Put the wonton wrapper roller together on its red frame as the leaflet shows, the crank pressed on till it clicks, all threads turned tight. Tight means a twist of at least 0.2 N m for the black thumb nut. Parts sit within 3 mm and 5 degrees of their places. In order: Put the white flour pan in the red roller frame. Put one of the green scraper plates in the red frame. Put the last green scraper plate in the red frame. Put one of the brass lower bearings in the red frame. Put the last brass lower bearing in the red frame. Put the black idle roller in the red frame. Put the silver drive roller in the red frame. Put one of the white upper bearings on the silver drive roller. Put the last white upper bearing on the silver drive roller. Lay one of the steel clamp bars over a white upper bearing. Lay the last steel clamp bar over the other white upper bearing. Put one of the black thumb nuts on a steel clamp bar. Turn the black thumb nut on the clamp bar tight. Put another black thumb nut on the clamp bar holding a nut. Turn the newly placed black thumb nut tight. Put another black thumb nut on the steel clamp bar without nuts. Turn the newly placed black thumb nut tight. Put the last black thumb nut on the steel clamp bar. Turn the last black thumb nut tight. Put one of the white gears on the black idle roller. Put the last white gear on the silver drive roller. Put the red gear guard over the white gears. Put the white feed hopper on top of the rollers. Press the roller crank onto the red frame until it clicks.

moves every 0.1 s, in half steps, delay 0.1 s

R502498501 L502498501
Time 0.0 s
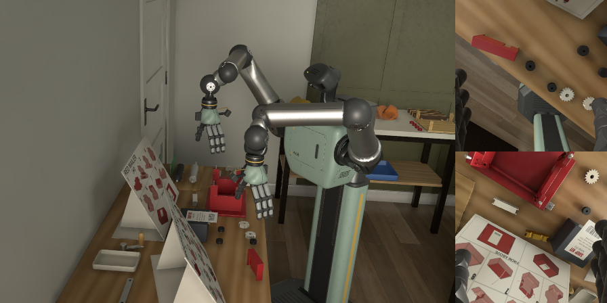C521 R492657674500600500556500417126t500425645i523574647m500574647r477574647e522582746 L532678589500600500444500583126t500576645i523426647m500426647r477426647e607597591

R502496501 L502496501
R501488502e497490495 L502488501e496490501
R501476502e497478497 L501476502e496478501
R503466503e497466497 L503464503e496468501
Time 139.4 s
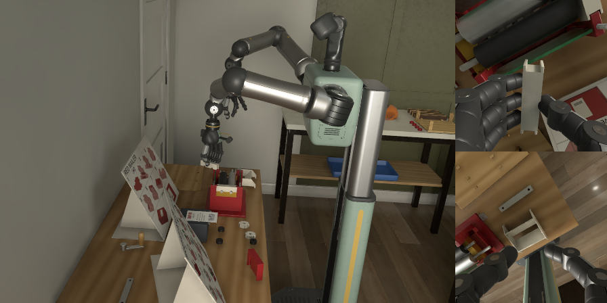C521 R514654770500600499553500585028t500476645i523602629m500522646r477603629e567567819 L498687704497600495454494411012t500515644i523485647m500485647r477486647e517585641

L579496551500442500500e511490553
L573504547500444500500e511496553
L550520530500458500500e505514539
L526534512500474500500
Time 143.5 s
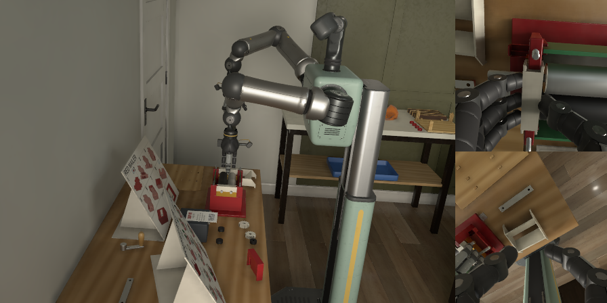C521 R514654770500600499553500585028t500476645i523602629m500522646r477603629e567568819 L514699715498600503495503400012t500515644i523485647m500485647r477486647e516594647

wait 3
Lt500469483m500522490r500522490
Lt500484493i500511496m500511496r500511496
Lt500501500i500500501m500501500r500501500
Li500499500m500499500r500499500
hold
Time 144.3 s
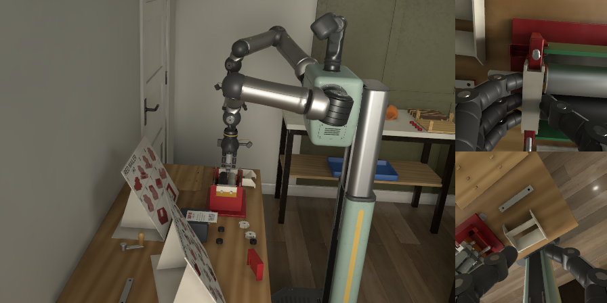C521 R514654770500600499553500585028t500476645i523602629m500522646r477603629e567567819 L514699715498600503495503400016t500518644i523483647m500484647r477484647e516594647

Lt500500499i500499499m500499499r500499499
Lt500501500m500499500r500499500
Lt500505500i500495499m500495499r500495499
Lt500507501i500495500m500495500r500494500
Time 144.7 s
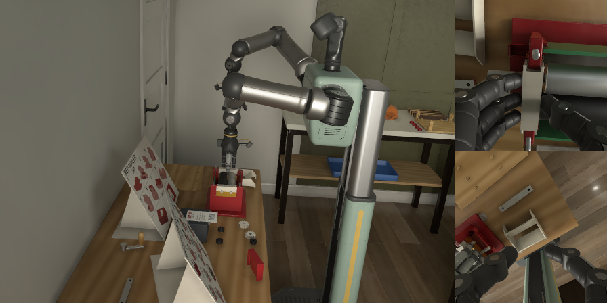C521 R514654770500600499553500585028t500476645i523602629m500522646r477603629e567567819 L513699715498600503496503400019t500518644i523482646m500482647r477482647e516594647

Lt500508501i500496500r500496500
Lt500508501i500499500
L503494497t500507501
L501484496t500506502
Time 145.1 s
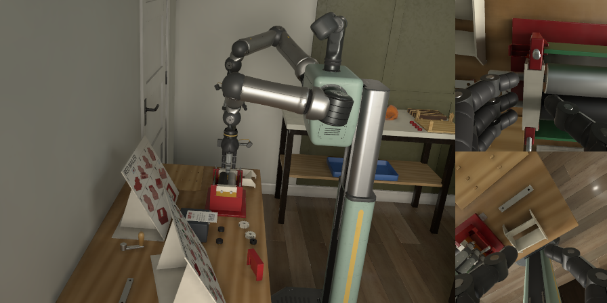C521 R514654770500600499553500585028t500476645i523602629m500522646r477603629e567567819 L514699714498600503496503400030t500526644i523478646m500478647r477479647e516593647

L501474496t500501501
L502466499t500497500
L502472499t500495500
L502486499
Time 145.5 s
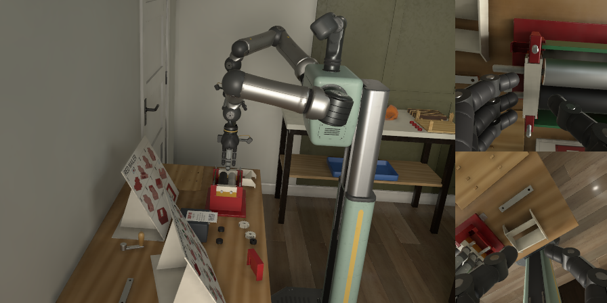C521 R514654770500600499553500585028t500476645i523602629m500522646r477603629e567567819 L513693714498600503495503400030t500526645i523479646m500478647r477479647e516590645

hold
L502498499
Rt500498500i500502499m500503500r500501499
Rt500478500m500517501
Rt500466500m500523502
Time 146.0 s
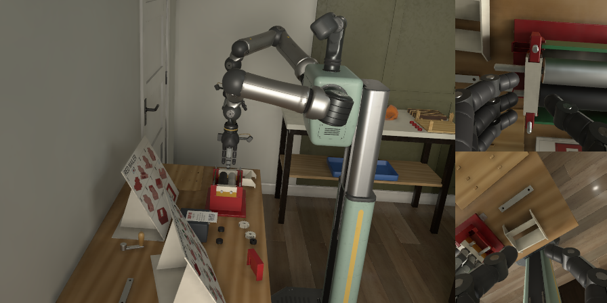C521 R514654770500600499553500585030t500475645i523603628m500523647r477603629e567567819 L513693714498600503495503400027t500523645i523479646m500478647r477479647e516590645

Rt500477502m500523502
Rt500485501m500523499
Rt500490501m500520498
Rt500490501m500516498
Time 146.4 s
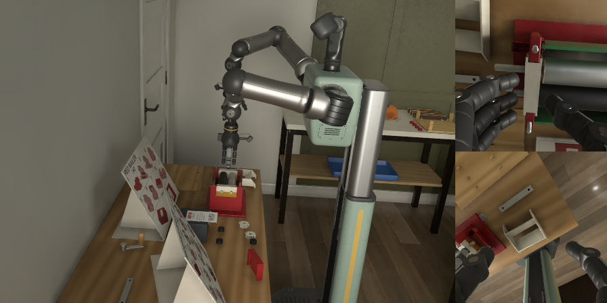C521 R514654770500600499553500585085t500448647i523604628m500552648r477604628e567567819 L514693714498600503495503400027t500523645i523479646m500478647r477479647e516590645

Rt500490500m500511499
Rt500490499m500509499
Rt500490499m500508499
Rt500491499m500508499
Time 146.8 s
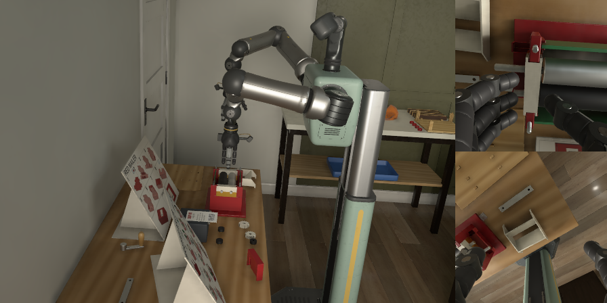C521 R514654770500600499553500585112t500437647i523604628m500567647r477604628e567567819 L514693714498600503495503400027t500523645i523479646m500478647r477479647e516590645

Rt500491498m500507499
Rt500490497m500507499
Rt500489496m500507498
R500516494502496501500t500490496
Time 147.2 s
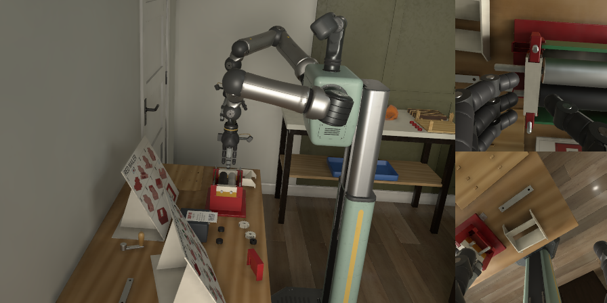C521 R514654770500600499553500585126t500425644i523604628m500578645r477604628e567567819 L514693714498600503495503400027t500523645i523479646m500478647r477479647e516590645

R495544490502490501500
R491570487500484500500
R488588484500478500500
R486594483500476500500e453530482
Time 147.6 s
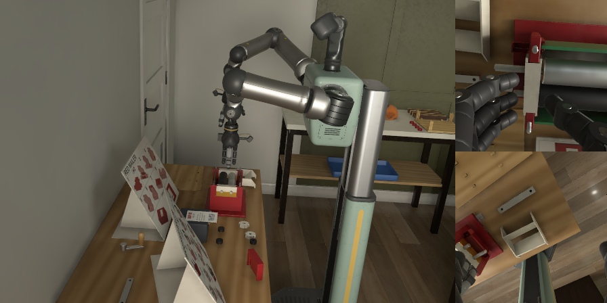C521 R512669767501600500543500590126t500419642i523604628m500580644r477604628e560573817 L514693714498600503495503400027t500523645i523479646m500478647r477479647e516590645

R486594483499478502500e453544484
R487594481501478502500e453564490
R489596482499478502500e457574491
R488598484499476502500e458572485
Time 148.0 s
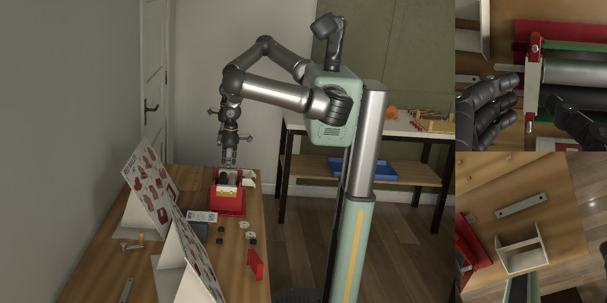C521 R509688764501600501528499596126t500419642i523604628m500580644r477604628e550585814 L514693714498600503495503400027t500523645i523479646m500478647r477479647e516590645

R486594483499476502500e460572480
R486594483500478500500e466570481
R489596486502478501500e470574481
R493580489501482502500e479562485
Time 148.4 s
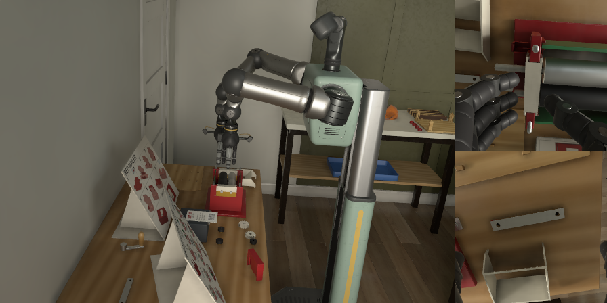C521 R505710761501600501511499599126t500419642i523604628m500580644r477604628e542600809 L514693714498600503495503400027t500523645i523479646m500478647r477479647e516590646

R499562496499490502500
R502540499499496502500
R502514499
hold
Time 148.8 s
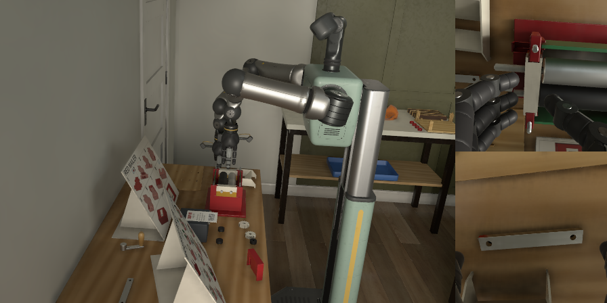C521 R504722760500600501504499600126t500419642i523604628m500580644r477604628e541607808 L514693715498600503495503400027t500523645i523479646m500478647r477479647e516590646

hold
R501498498
R501502498
R500508500500498500500
R500510500
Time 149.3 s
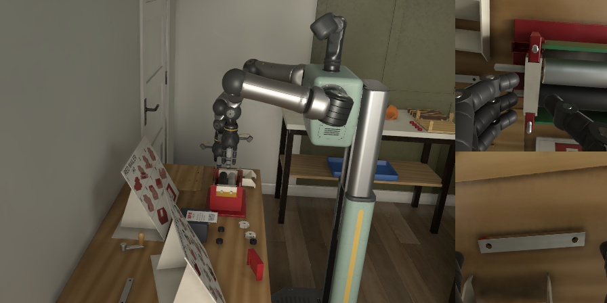C521 R504723760500600501503499600126t500419642i523604628m500580644r477604628e540607808 L513693714498600503495503400027t500523645i523479646m500478647r477479647e516590646

R500508500
R501508498
R502508499
R502510499
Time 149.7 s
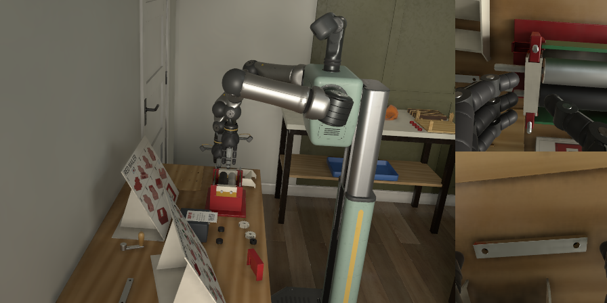C521 R504725761500600501503499600126t500419642i523604628m500580644r477604628e540609807 L514693714498600503495503400027t500523645i523479646m500478647r477479647e516590646

R501508498
R501504498
R502500499
hold
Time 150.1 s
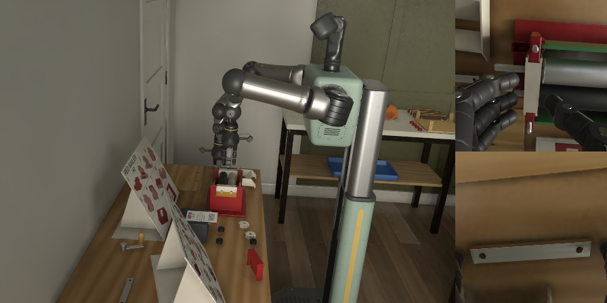C521 R504727761500600501503499600126t500419642i523604628m500580644r477604628e540609807 L513693714498600503495503400027t500523645i523479646m500478647r477479647e516590646

hold
Rt500509503i500499501m500492502r500499501
Rt500511503m500489502
Rm500490502
Rt500506502i500499501m500493502r500498502
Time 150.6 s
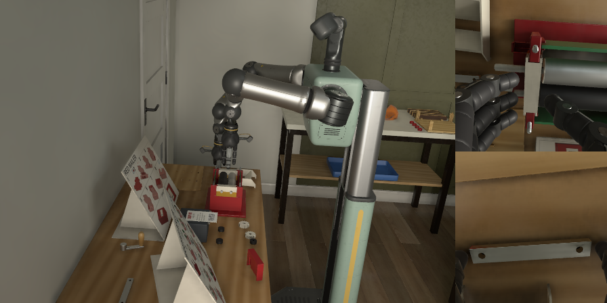C521 R504727761500600501503499600126t500426644i523603629m500571646r477603629e540609807 L514693714498600503495503400027t500523645i523479646m500478647r477479647e516590646

Rt500507503i500496504m500490504r500494505
Ri500493506r500494505
Rt500508502i500493506m500489503r500494505
Ri500494505r500494505
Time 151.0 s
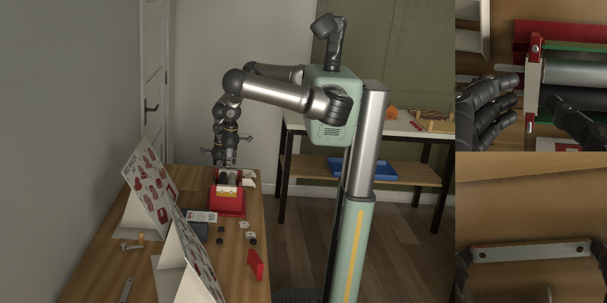C521 R504727761500600501503499600125t500427645i523598633m500570647r477598633e540609807 L514693714498600503495503400027t500523645i523479646m500478647r477479647e516590646

Ri500495504r500494505
R502500501i500496503r500494504
R508500509r500497502
R515498519
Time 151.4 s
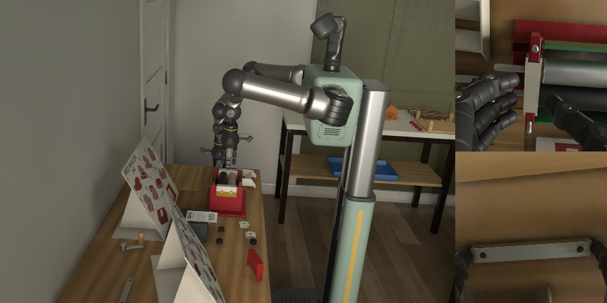C521 R504727761500600501503499600125t500428644i523593637m500570647r477591639e540609808 L513693714498600503495503400027t500523645i523479646m500478647r477479647e516590646

R518498530i500499501r500498501e522504523
R516500538e531512530
R514500542e529510528
R512498543r500497502
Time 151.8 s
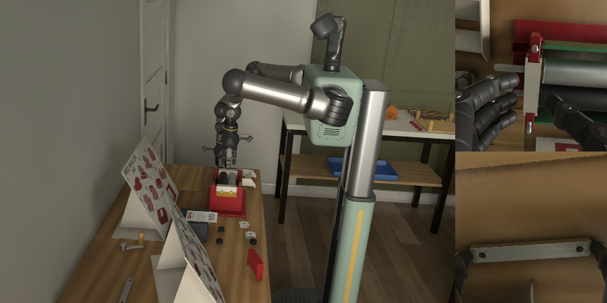C521 R507727768500600500503500600125t500427644i523591639m500570647r477588640e547610814 L514693714498600503495503400027t500523645i523479646m500478647r477479647e516590646

R511498541
R509500538
R507500531
R506498523
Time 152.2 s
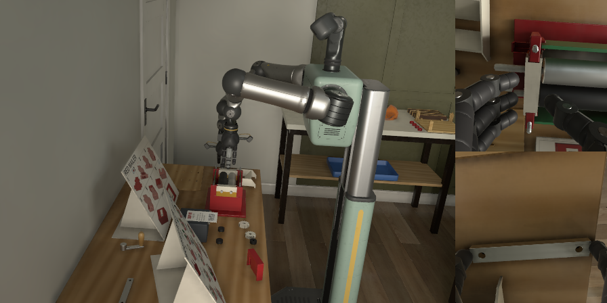C521 R509727778500600500503500600125t500427644i523590639m500569647r477586642e552610818 L514693714498600503495503400027t500523645i523479646m500478647r477479647e516590645

hold
hold
hold
Rt500499500m500502499r500501499
Rt500500501m500504499r500504498
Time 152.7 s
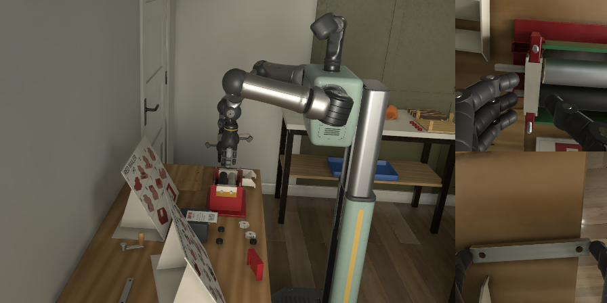C521 R509727779500600501503499600126t500427644i523590639m500571646r477586641e553610819 L513693714498600503495503400027t500523645i523479646m500478647r477479647e516590645

Rt500501501
Rt500501501m500503499r500504497
Rt500499500r500501499
Rt500496499r500502499
Rt500495498r500502499
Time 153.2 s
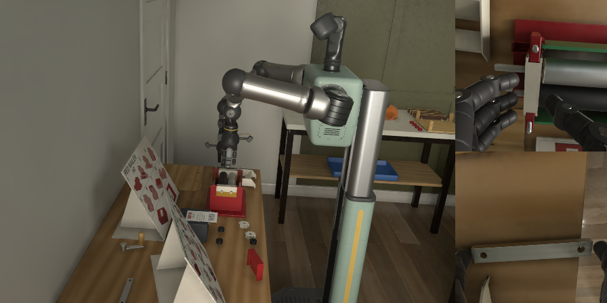C521 R509727779500600501503499600126t500425644i523590639m500574645r477588641e553610819 L514693714498600503495503400027t500523645i523479646m500478647r477479647e516590645

Rt500495498r500502499
Rt500496498m500499500
Rt500497499m500499501r500501499
hold
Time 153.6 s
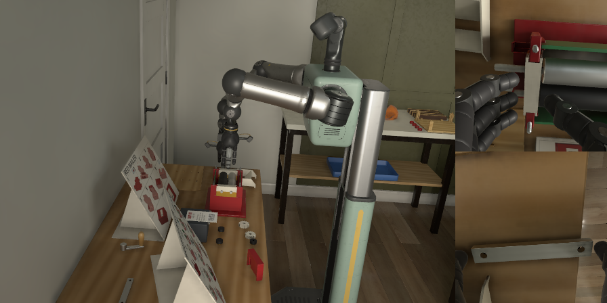C521 R509727779500600501503499600126t500421642i523590639m500574645r477589640e553610819 L514693714498600503495503400027t500523645i523479646m500478647r477479647e516590645

hold
R501484498t500498500i500508493m500506499r500508494
R501470498m500506498r500508494
R502468499m500505498r500508494
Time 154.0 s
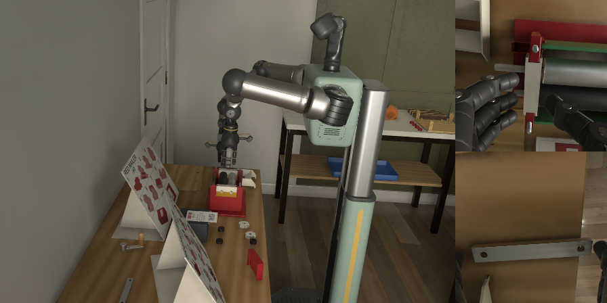C521 R509725779500600501503499600126t500418642i523592638m500577645r477589640e554608820 L513693714498600503495503400027t500523645i523479646m500478647r477479647e516590645

R504474499i500508494r500508494
R502484499r500508494
Ri500508493r500508494
Ri500507494r500508493
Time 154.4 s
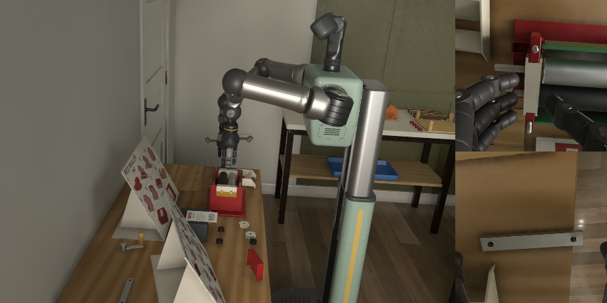C521 R509720779500600501503499600126t500418642i523598634m500580644r477595636e555607820 L514693714498600503495503400027t500523645i523479646m500478647r477479647e516590645

Rr500508493
Li500499500r500499500
Rr500505495 Lt500508502i500488503m500493502r500488503
Lt500525505i500463503m500476504r500466503
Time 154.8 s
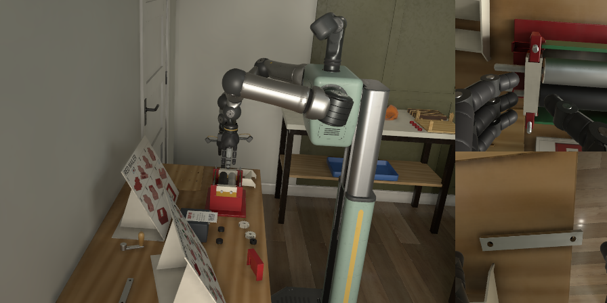C521 R509721779500600501503499600126t500418642i523603628m500580644r477601630e555607820 L514693714498600503495503400030t500524646i523476647m500477647r477476648e516590645

Lt500538503i500436492m500459502r500439494
Rr500504496 Lt500542499i500439485m500457498r500435483
Lt500531496i500460484m500470495r500453480
Lt500521495i500482489m500485496
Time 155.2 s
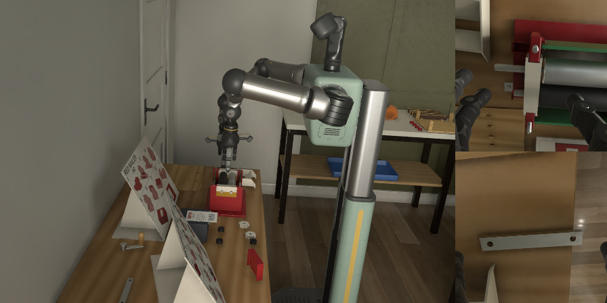C521 R509721779500600501503499600126t500418642i523604628m500580644r477600631e555607820 L514693714498600503495503400108t500561649i523414641m500436650r477413641e516590645

Li500489492r500491493
hold
R501494496 L500496494500498500500t500501499i500494496m500501500r500497497
R504470493500506500500 L492488470500488500500t500496499m500505500r500498498
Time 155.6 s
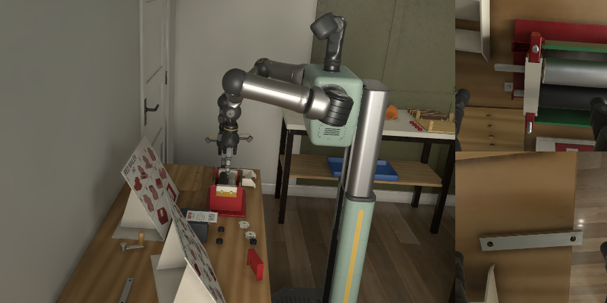C521 R509720779500600501503499600126t500418642i523604628m500580644r477601631e555607820 L513693714499600503496503400126t500574646i523398630m500427647r477399630e516590645

R505440489500514500500 L483478445501476498500t500493500m500508500
R507416485500518500500 L477470424501468498500t500491499m500510499
R510404482500520500500 L471466410500462500500t500490499m500510499e502480417
R510400482500522500500 L470464407500460500500t500491500m500510500e507480414
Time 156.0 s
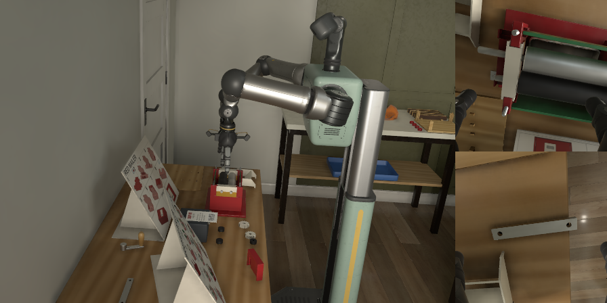C521 R510707777500600500514500599126t500418642i523604628m500580644r477601631e558601823 L509688702499600503515503401111t500566645i523399631m500437647r477398629e516587629

R509400484500524500500e508456500 L469464409499458498500t500493500m500510500e512482420
R509402484501524498500e506440495 L469466409499458498500t500494500m500511500e517480424
R509398484500522500500e505428491 L470464407499460498500t500494500m500512500e526464428
R509398484500522500500e508426488 L468464407498460499500t500493500m500512495e528464433
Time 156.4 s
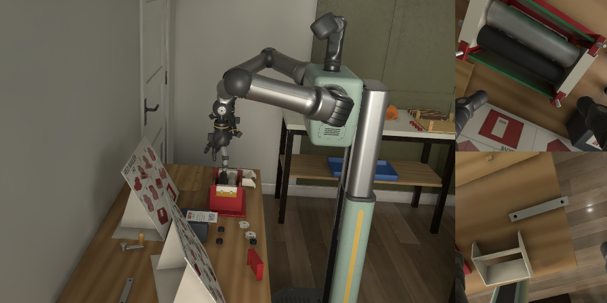C521 R512682774499600500533500594126t500418642i523604628m500580644r477601631e561588823 L501679679499600502548502412088t500557645i523399631m500452647r477398629e520581611

R509398484501522498500e510430486 L468462407498458499500t500492499m500512490e528476433
R509402484501522498500e512430483 L470464407499458498500t500491500m500511487e528488433
R507410483501520498500e514432481 L469464409500460500500t500491498m500510489e532478443
R506428487501516498500e512444483 L469466409498460499500t500491494m500509493e533470452
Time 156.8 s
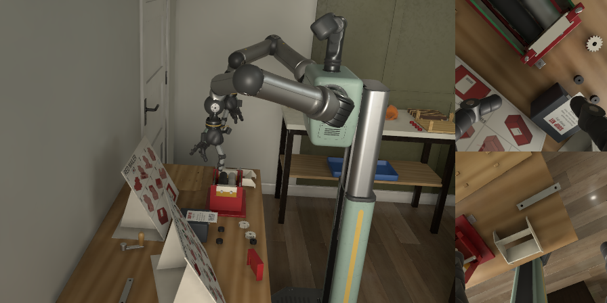C521 R513663771499600500547500588126t500418642i523604628m500580644r477601631e565573820 L494672662500600502571502429066t500549645i523399631m500466635r477398629e527576596

R507446492500512500500e508462488 L467464409498460499500t500491491m500510497e535478454
R506472495 L468464411498460499500t500491488m500506499e530490457
L469464409498458499500t500491488m500504499e531488461
L469464409498460499500t500490492m500502500e529478473
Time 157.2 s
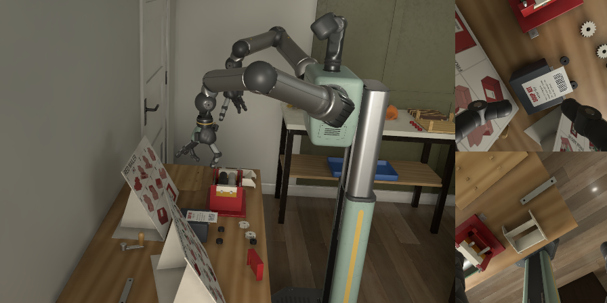C521 R514654769500600500553500585126t500418642i523604628m500580644r477601631e567568819 L487665641500600501589501455044t500537635i523399631m500475631r477398629e535572586

L468466411498462499500t500492496e525480478
L468466411498460499500t500493499e520490481
L473468417498462499500t500503503m500504498e515496486
L478472433498470501500t500496501i500498498m500501500e509496492
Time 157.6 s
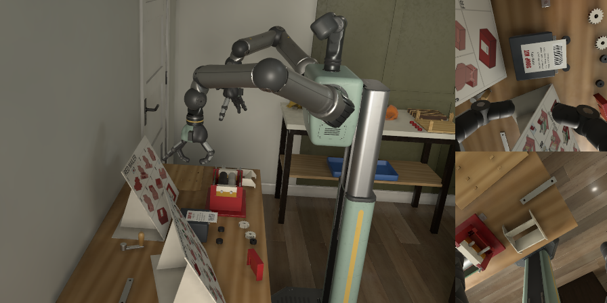C521 R514654769500600500553500585126t500418642i523604628m500580644r477601631e567568819 L480657622500600501599500484033t500528628i523399631m500477631r477398629e540569581

L483478451498478501500m500499500
L493488475m500498501
L500496494500498500500
hold
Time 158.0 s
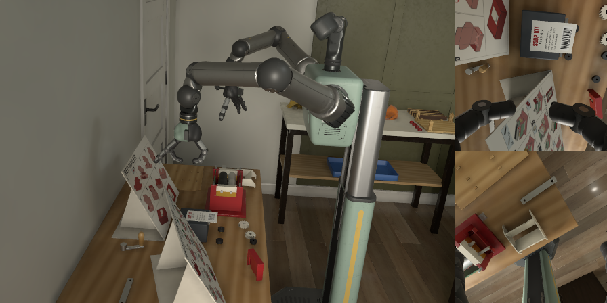C521 R514654769500600500553500585126t500418642i523604628m500580644r477601631e567568819 L476654613500600500600500497031t500525629i523399631m500477630r477398629e541569580

hold
hold
hold
hold
L503500503
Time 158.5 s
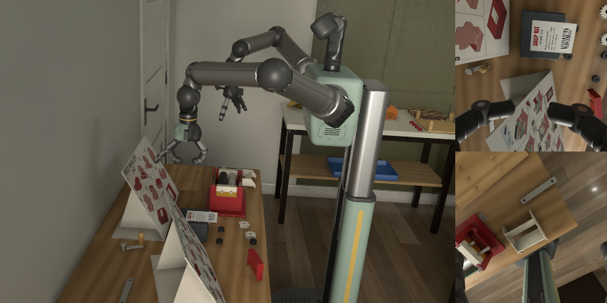C521 R514654769500600500553500585126t500418642i523604628m500580644r477601631e567568819 L476654613500600500600500497030t500525629i523399631m500477631r477398629e541569580

hold
hold
hold
L502498499 B502502500
B507510500
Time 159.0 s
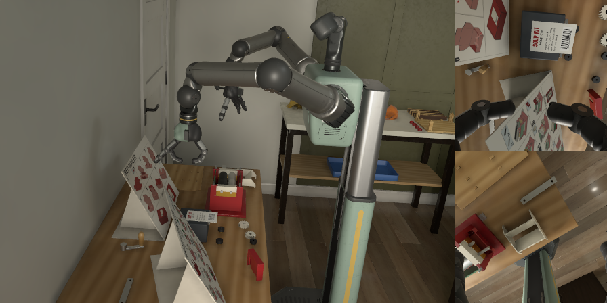C521 R514654769500600500553500585126t500418642i523604628m500580644r477601631e567568819 L476654613500600500600500497030t500525629i523399631m500477631r477398629e541569580

B514521500
R498500493 B522531500
R495498488 B528539501
B533545501
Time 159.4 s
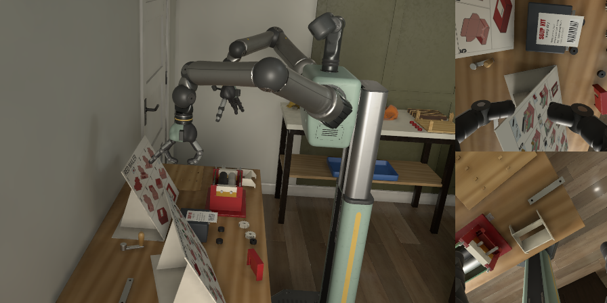C521 R507654760500600500553500585126t500418642i523604628m500580644r477601631e557568806 L469654604500600500600500497030t500525629i523399631m500477631r477398629e531569568

B535549501
B536550501
B535549501
B532544501
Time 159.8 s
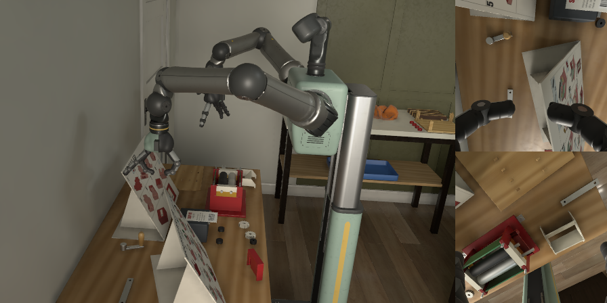C521 R489654738500600500553500585126t500418642i523604628m500580644r477601631e541568785 L452654581500600500600500497030t500525629i523399631m500477631r477398629e516569546

B528540501
B522532500
B516523500
B509512500
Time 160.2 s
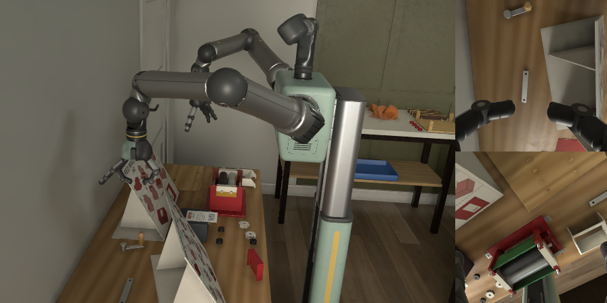C521 R476654720500600501552499585126t500418642i523604628m500580644r477601630e530568771 L439655563500600501600500497030t500525629i523399631m500477631r477398629e505569531

hold
hold
hold
hold
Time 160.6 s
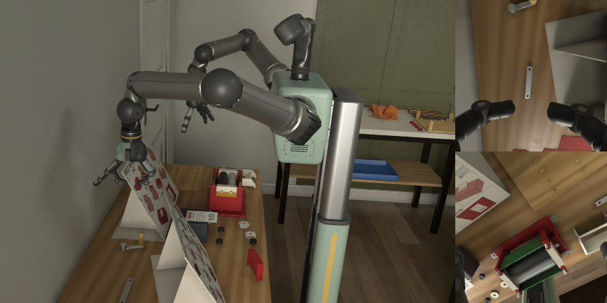C521 R477654721500600500552500585126t500418642i523604628m500580644r477601630e529568770 L440654564500600500600500497030t500525629i523399631m500477631r477398629e504569531

hold
hold
hold
hold
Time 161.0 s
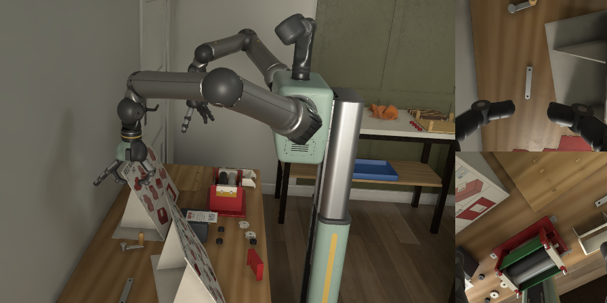C521 R476654720500600501552500585126t500418642i523604628m500580644r477601630e529568770 L439655563500600500600500497030t500525629i523399631m500477631r477398629e504569531

hold
hold
L502524488
L501554475
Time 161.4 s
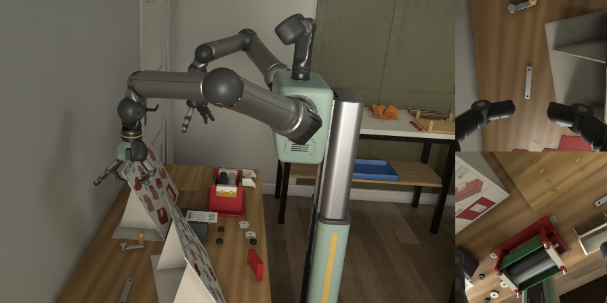C521 R476654720500600500552500585126t500418642i523604628m500580644r477601630e529568770 L439654564500600500600500497030t500525629i523399631m500477631r477398629e504570530

L501574463
Rr500503497 L501580461
L504586459e494542486
L504586459e493544488
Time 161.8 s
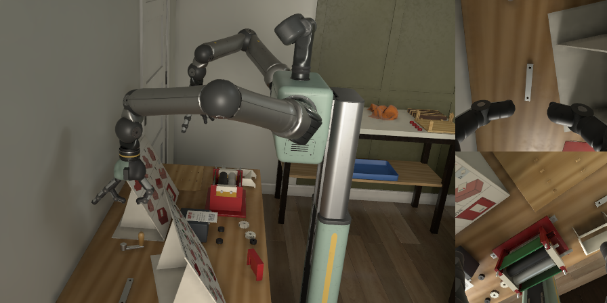C521 R476654720500600500552500585126t500418642i523604628m500580644r477601630e529568770 L439671556501600500600499497030t500525629i523399631m500477631r477398629e503579526

L502588459e494554486
L501588461e494568484
L502590459e496568486
L500588458e493560494
